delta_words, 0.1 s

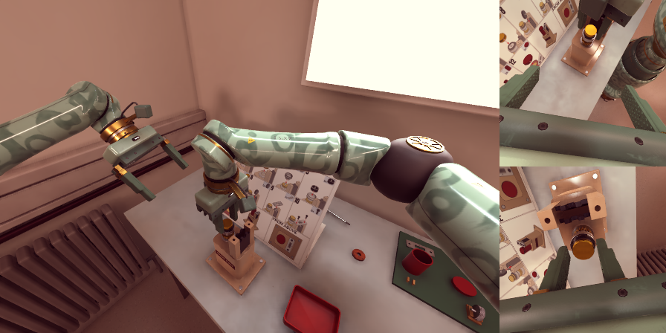R -55 372 284, 0 100 0, -63 0 -77, 37. L -195 282 339, 62 76 -21, -32 0 -95, 110. Base. Camera 543, 0 59 81, 100 0 0

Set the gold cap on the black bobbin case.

R right 0 open 5 L right 0 B500500500
